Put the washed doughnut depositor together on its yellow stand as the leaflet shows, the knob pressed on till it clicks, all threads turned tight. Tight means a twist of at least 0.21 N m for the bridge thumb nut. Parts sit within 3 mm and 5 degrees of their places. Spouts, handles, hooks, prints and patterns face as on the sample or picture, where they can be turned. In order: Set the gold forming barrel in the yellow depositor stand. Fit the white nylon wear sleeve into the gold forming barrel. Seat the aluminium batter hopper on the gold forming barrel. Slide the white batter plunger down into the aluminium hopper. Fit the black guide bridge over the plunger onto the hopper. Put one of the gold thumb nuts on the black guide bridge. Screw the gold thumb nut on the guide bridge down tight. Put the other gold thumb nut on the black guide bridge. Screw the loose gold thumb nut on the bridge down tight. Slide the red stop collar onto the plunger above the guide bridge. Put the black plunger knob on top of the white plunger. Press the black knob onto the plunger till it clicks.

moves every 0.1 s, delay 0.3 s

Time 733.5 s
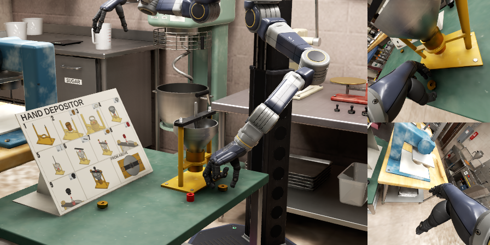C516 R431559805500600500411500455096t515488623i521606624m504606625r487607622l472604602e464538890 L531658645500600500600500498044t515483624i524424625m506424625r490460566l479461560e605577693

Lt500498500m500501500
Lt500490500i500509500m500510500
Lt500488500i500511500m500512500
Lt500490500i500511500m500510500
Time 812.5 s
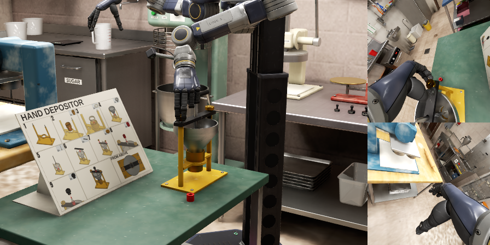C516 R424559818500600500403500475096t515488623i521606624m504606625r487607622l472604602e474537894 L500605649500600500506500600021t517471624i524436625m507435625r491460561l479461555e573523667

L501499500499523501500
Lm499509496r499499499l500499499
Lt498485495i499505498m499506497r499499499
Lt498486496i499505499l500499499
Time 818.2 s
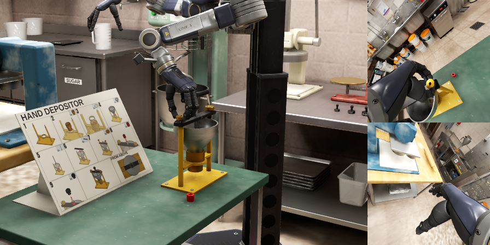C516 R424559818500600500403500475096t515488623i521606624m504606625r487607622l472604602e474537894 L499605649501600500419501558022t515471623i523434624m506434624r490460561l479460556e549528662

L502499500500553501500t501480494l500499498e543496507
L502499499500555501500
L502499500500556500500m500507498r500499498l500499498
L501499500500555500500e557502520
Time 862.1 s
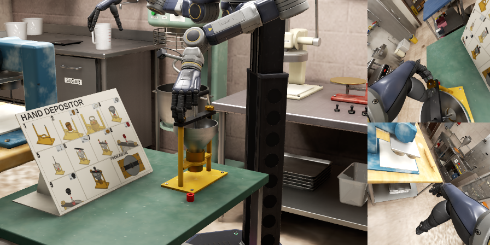C516 R424559818500600500403500475096t515488623i521606624m504606625r487607622l472604602e474537894 L500606648500600500526500597021t516472624i524436625m506437625r490457556l478458551e580524669

L501500500499514500500
L501500500499514501500t497481494m500506498e512504506
L500499500500513501500
L500499500500513500500e509501505
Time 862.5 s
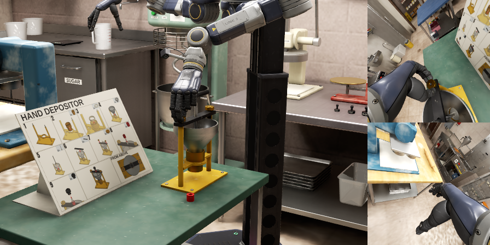C516 R424559818500600500403500475096t515488623i521606624m504606625r487607622l472604602e474537894 L500606648500600500539500592021t516472624i523435625m506437625r490457556l478458551e583523671

L500499500500514500500e509504505
L500499500500514500500
L500499501500512501500e509504505
Lt494481494m500503498
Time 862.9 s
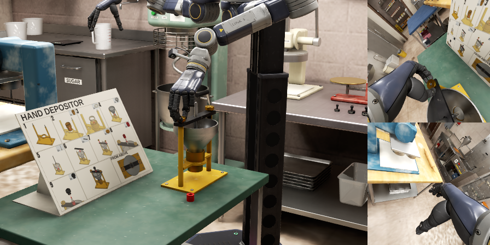C516 R424559818500600500403500475096t515488623i521606624m504606625r487607622l472604602e474537894 L500606648500600499558500581021t516472624i523435625m506438625r490457556l478458551e589524674

L500499501
L500499501500501500500
Lt493480493m501504498
Lt493478493i499512496m501505498
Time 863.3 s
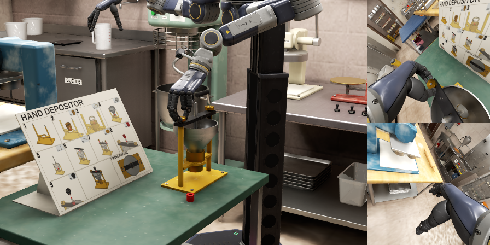C516 R424559818500600500403500475096t515488623i521606624m504606625r487607622l472604602e474537894 L500606648500600500568501574021t517472624i523435625m506438625r490457556l478458551e591525675

Lt495486496i500508498m500503499
Lt499497500i500502500m500501500
Lt501501500i500499500m500499500
Lt501502500i499498500m500497500
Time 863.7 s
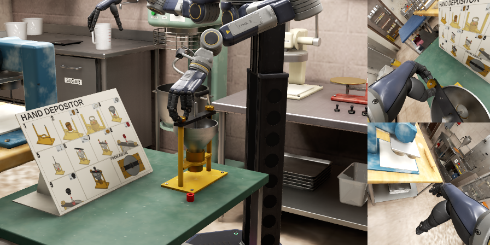C516 R424559818500600500403500475096t515488623i521606624m504606625r487607622l472604602e474537894 L500606648500600500568501573021t516473624i524435625m506438625r490457556l478458551e591525675

Lt500503500i499496500m500496500
Lt499504500i500495500m500494500r500500501l500500501
Lm500494500r500500503
Lt498501500r500501503l501502505
Lr500502507l500501503
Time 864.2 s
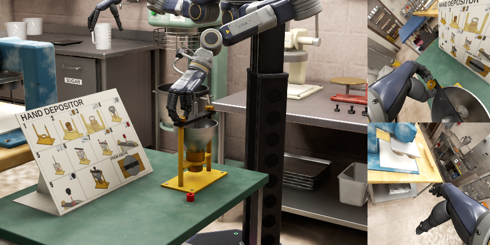C516 R424559818500600500403500475096t515488623i521606624m504606625r487607622l472604602e474537894 L499606648499600500568501573027t517476625i523432626m506435625r490457556l478458551e591525675

Ll501503504
L501500501500498500500r500500503l501502503
L501500501500492500500m501499501r500500502l501501503
L501500501500484500500r500500502
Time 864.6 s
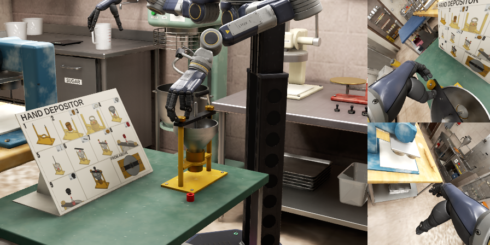C516 R424559818500600500403500475096t515488623i521606624m504606625r487607622l472604602e474537894 L499606648500600500568501573034t515478625i523429625m506429625r490459560l478460555e591525675

L501499500500473500500
L500499501500465500500l500499501e473511482
L500499501500462500500
L500499500500463500500t500497500i500501500m500501500
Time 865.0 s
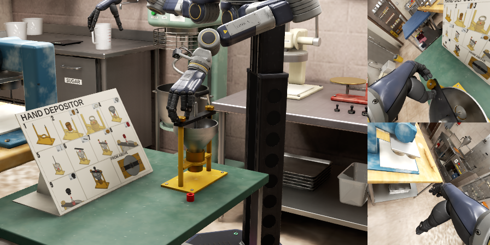C516 R424559818500600500403500475096t515488623i521606624m504606625r487607622l472604602e474537894 L500606648500600500559500581035t515478625i523429625m506428626r490459565l479462558e590527674

L501500501500470499500t501488497i500505499m499505498r500500499l501500499e467507486
L501500501500480499500t500494500i500505500m500506500r500500501l501500500
L501499500500490500500t499500500i500504500m500505500r500500501
L501499500500499500500t500502500i500504500m500504500l500500501
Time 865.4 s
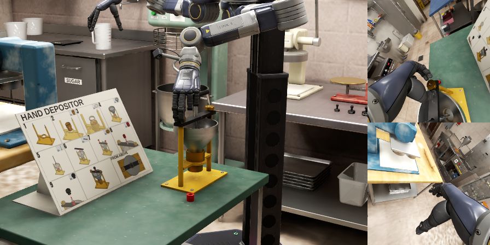C516 R424559818500600500403500475096t515488623i521606624m504606625r487607622l472604602e474537894 L500606648499600500509500600034t515477625i523429625m507428626r490459566l478461559e578533667

L501499500500507500500t502487497i500505499m500505498r500500499
L501499500500511500500t504468488i499513495m499513494r500500497l500500498
L501499501500512500500t506454477i497521491m499520489
L501499500499512500500t505455476r500500497l501500497e510495504
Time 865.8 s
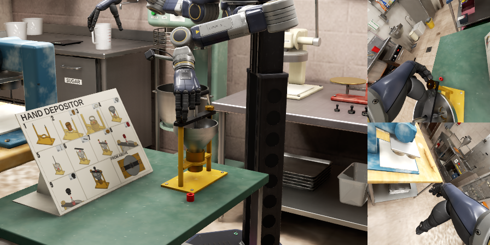C516 R424559818500600500403500475096t515488623i521606624m504606625r487607622l472604602e474537894 L500606648500600500491500600026t514475625i523434625m506434625r490460566l479461559e572534665

L501499499499513500500t504457478i497521492m499520490r500500497l501499497
L501499499500513500500t503459479i498520492m499519491
L501499499500512500500t501462482i498518493m500517492r500500497l500500498
L500499499500511501500t498467486i497514495m502513494l500500498
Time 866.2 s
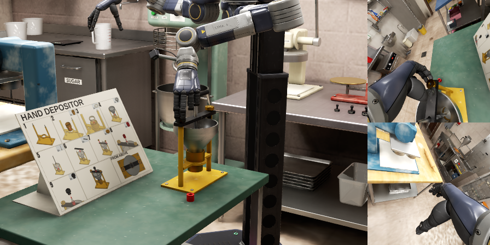C516 R424559818500600500403500475096t515488623i521606624m504606625r487607622l472604602e474537894 L500606649500600500508500600020t517471624i523436624m506436624r490460563l479461557e577533666

Lt496472489i497512496m501511496r500499497l500500498
Lt494476491i498511497m501509497r500499497l500499498
L500499499499501500500t493478492i499510497m501508497l500499498
Lt493480493i499509497m501507497r500499498
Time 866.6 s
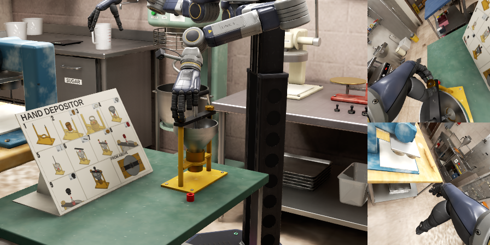C516 R424559818500600500403500475096t515488623i521606624m504606625r487607622l472604602e474537894 L500606649500600500525500597019t520471624i524436624m505437624r490460560l479460554e582532669

Lt492480494i499508498l500499499
L501499500500502500500t492479493i499509498r500499499
L501499500500507500500t493476492m500508497r500499499
L501499499500511500500e507494505
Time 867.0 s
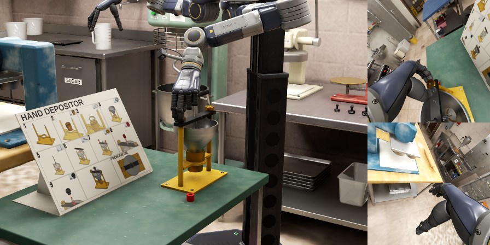C516 R424559818500600500403500475096t515488623i521606624m504606625r487607622l472604602e474537894 L500606649500600499527500596020t519471624i523436625m506437624r490459557l478459552e583532669

L502499499500513500500t492478492
L501499499500513500500t491479492i499508497m500507497
L501499499500513500500t490481493
L502499499500514500500
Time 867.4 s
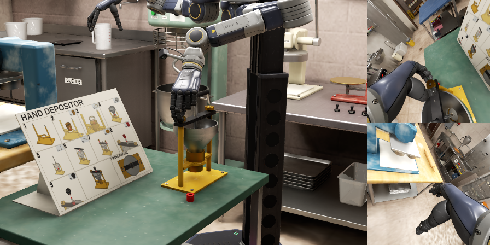C516 R424559818500600500403500475096t515488623i521606624m504606625r487607622l472604602e474537894 L499606649500600500535500594020t519471624i523436625m506436625r490457556l478458551e584530670

L502499499500514501500t489479492m500508497
L502499499499514501500t489476491i499510497m500509497e507493507
L502499499499514500500t488474490i499511497m500510496
L502499498500512500500t494484495i499507498m501506498
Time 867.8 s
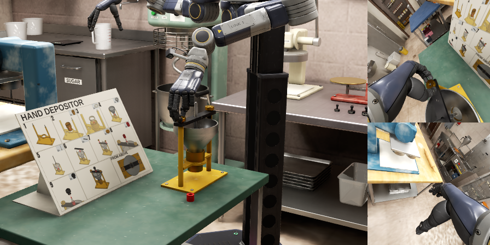C516 R424559818500600500403500475096t515488623i521606624m504606625r487607622l472604602e474537894 L499606649500600500552500586020t519471624i523436625m506436624r490457556l478458551e588529673

L502499498500507500500t497497499i500502499m501501499
Lt498502500i500499500m500499500
Lt497503500i500498500m500497500
L501499500500501500500t496504500i500497500m500496500
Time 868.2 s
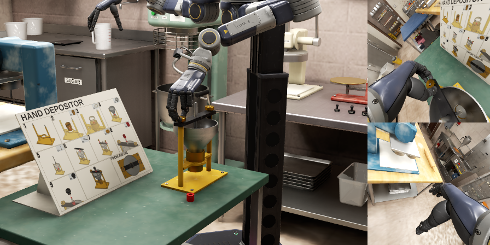C516 R424559819500600500403500475096t515488623i521606624m504606625r487607622l472604602e474537894 L499606649500600500567500574020t522471624i524435625m505437625r490457556l478458551e591526675

Lt496504500i500496500m500495500r500500501l500500501
L501500500t495504500m500496500r500500503l501502503
Lt496502500i500498500m501497500r500501504l500501503
Li500498500r500502506l501502505
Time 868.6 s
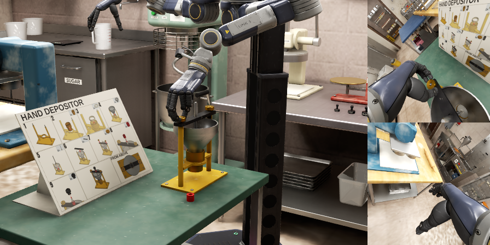C516 R424559818500600500403500475096t515488623i521606624m504606625r487607622l472604602e474537894 L500606648500600499568500573028t521476624i524432625m505433625r490457556l478458551e591526675

Lt498500500m501499501r500501504l500501503
Lr499499504l500500503
Lr500500502l500500502
Lr500500502
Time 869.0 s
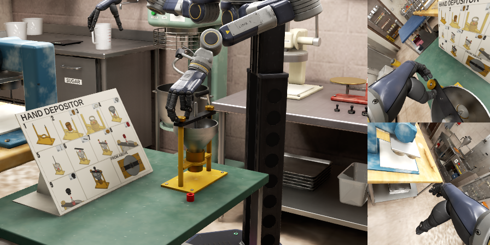C516 R424559818500600500403500475096t515488623i521606624m504606625r487607622l472604602e474537894 L500606648500600500568500573034t516478624i524430625m506430625r490459560l478460555e591526675

Ll501500501
Lr500501501l501500501
L501500502r500501501
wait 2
L501492501500496500500t500501500i500499500m500498500
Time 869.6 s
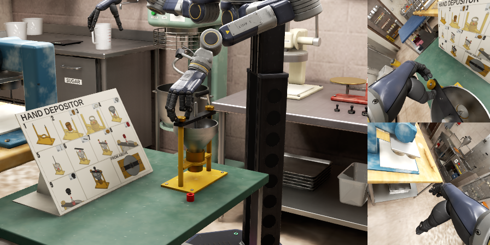C516 R424559818500600500403500475096t515488623i521606624m504606625r487607622l472604602e474537894 L500606648500600500568500573035t515478624i524429625m507429626r490459565l479461559e591526675

L500485500500491500500
L497484495500492500500e495499497
L493487489500496500500
L486492479500502500500
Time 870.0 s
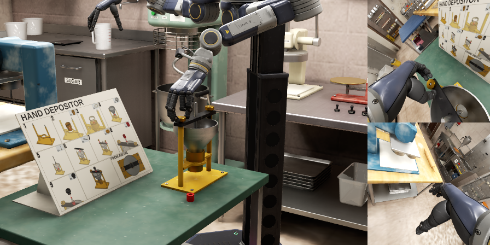C516 R424559818500600500403500475096t515488623i521606624m504606625r487607622l472604602e474537894 L500604649500600500565500576036t515478624i524428625m507428626r490460566l479461559e591525675

L481497471500507500500
L486502472500510500500
L496505477500512500500
L505508483500515501500
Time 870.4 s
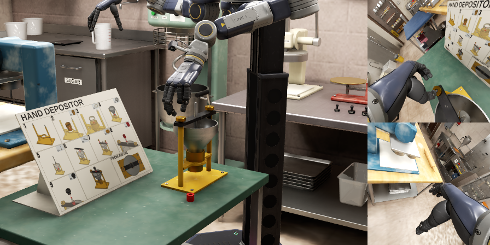C516 R424559818500600500403500475096t515488623i521606624m504606625r487607622l472604602e474537894 L495600642500600500563500577037t515479624i524428625m507427626r490460566l479461559e586526672

L510510488499517501500e508514502
L514511490499518500500
L516513490499518500500
L516514490500518500500
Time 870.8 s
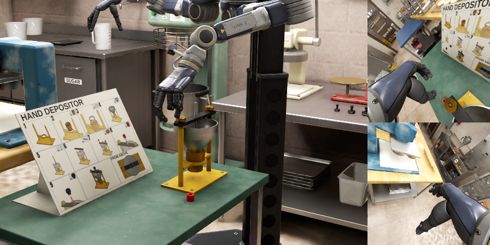C516 R424559818500600500403500475096t515488623i521606624m504606625r487607622l472604602e474537894 L493603632500600501577500563037t515479624i524428625m507427626r490460566l479461559e587531671

L515515491500519500500
L515517492499519500500
L513519494499519500500
L512524496500519500500e494527500
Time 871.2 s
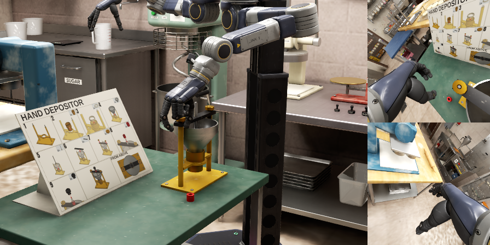C516 R424559818500600500403500475096t515488623i521606624m504606625r487607622l472604602e474537894 L499608628500600500590500544037t515479624i524428625m507427626r490460566l479461559e590540673

L510530498500518500500e491525499
L507537500499518500500e487531499
L504541502499518500500
L503543503499518500500
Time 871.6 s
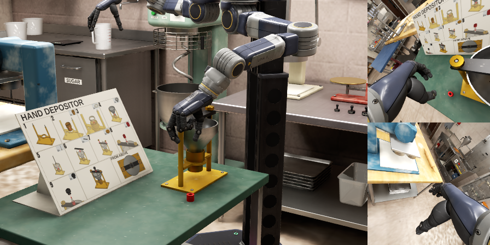C516 R424559818500600500403500475096t515488623i521606624m504606625r487607622l472604602e474537894 L505619625500600501599500514037t515479624i524428625m507427626r490460566l479461559e589556673

L504542503500517500500
L503536503500513500500
L502530502499508500500e484512498
L501523501
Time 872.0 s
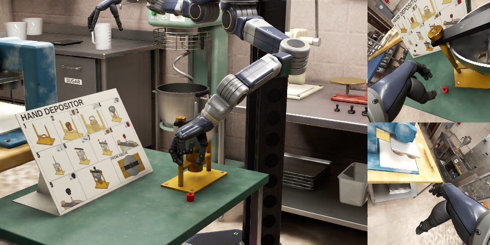C516 R424559818500600500403500475096t515488623i521606624m504606625r487607622l472604602e474537894 L506635625499600500600501491037t515479624i524428625m507427626r490460566l479461559e584567673

L501517501
L501510501
hold
hold
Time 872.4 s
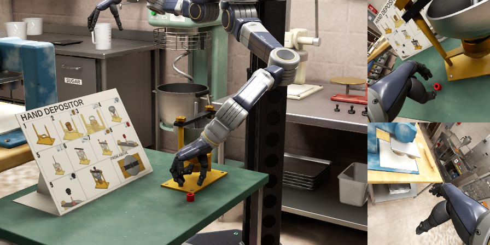C516 R424559818500600500403500475096t515488623i521606624m504606625r487607622l472604602e474537894 L507649626499600500597501477037t515479624i524428625m507427626r490460566l479461559e577574673

hold
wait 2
L500498500
hold
hold
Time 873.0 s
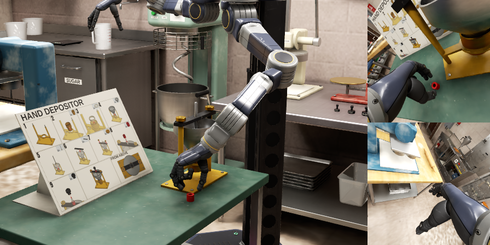C516 R424559818500600500403500475096t515488623i521606624m504606625r487607622l472604602e474537894 L507651626499600500597501478037t515479624i524428625m507427626r490460566l479461559e576575674

L501499501
hold
L501500501
L501504501500501500500
L501508502
L501511502
L501513501500500499500
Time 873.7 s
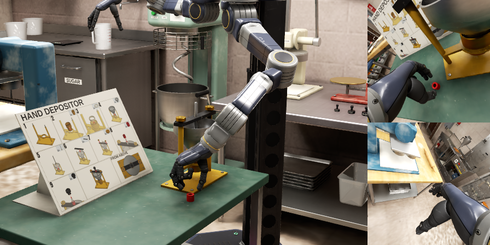C516 R424559818500600500403500475096t515488623i521606624m504606625r487607622l472604602e474537894 L507651625499600500597500478037t515479624i524428625m507427626r490460566l479461559e576575673

L500510500
L500507501
hold
hold
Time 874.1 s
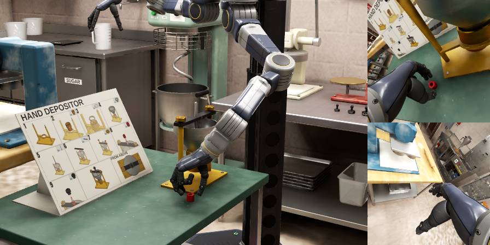C516 R424559818500600500403500475096t515488623i521606624m504606625r487607622l472604602e474537894 L507657626501600500597500477037t515479624i524428625m507427626r490460566l479461559e573578674

hold
Lt500491500i500507500m500509500
Lt500488500i500511500m500512500
Lt500497500i500503501m500502500
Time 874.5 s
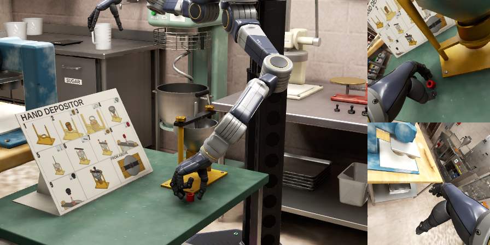C516 R424559818500600500403500475096t515488623i521606624m504606625r487607622l472604602e474537894 L507658626501600500597500477037t515479624i524428625m507427626r490460566l479461559e572578674

Lt500494499i499502500m499503499r500500499
Lt500498500i500503500m500503500r500500501
Lt500498499i500503499m500503499r500500501
Lt500496499i500504499m500503499r500500499l500500499
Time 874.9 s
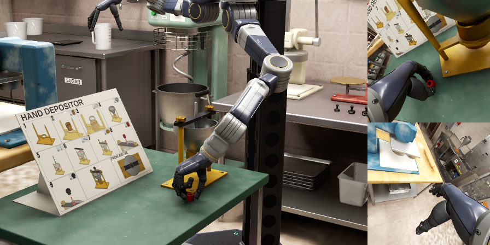C516 R424559818500600500403500475096t515488623i521606624m504606625r487607622l472604602e474537894 L507658626501600500597500477022t515471624i524435626m507434626r490460566l479461559e572578674

Lt501493498m500503498r500500497l500500497
Lt500495499i500502500m500502500
Lm500502499r500500497l501500497
Lt500495498i499503499r500500497
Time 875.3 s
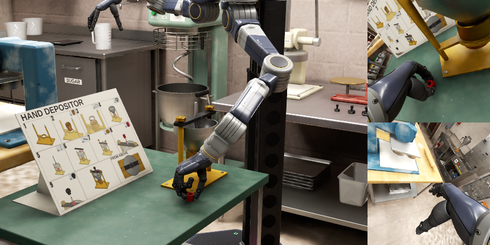C516 R424559818500600500403500475096t515488623i521606624m504606625r487607622l472604602e474537894 L507658626501600500597500477017t515469624i524437625m506437625r490460565l479461559e572578674

Lt501493499i499505499m500504499r500500497l501499498
Lt501493498r500500497l500500498
L500497500l500500498
L500491501t501492498m499504499r500499497l500500498
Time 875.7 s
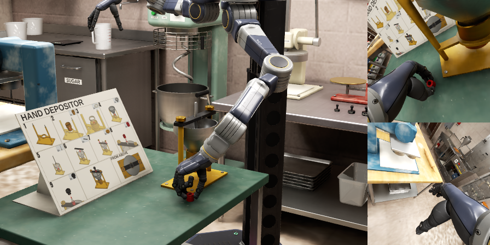C516 R424559818500600500403500475096t515488623i521606624m504606625r487607622l472604602e474537894 L507658626501600500597500477016t515468624i524438625m507438625r490460561l479460555e572578674

L501485501500501501500l500499498
L501480501500502501500e507489496
L501470500500503500500t500491497i499506498m500504498r499499499l500499499
L501459501500505500500m500505498l500499499
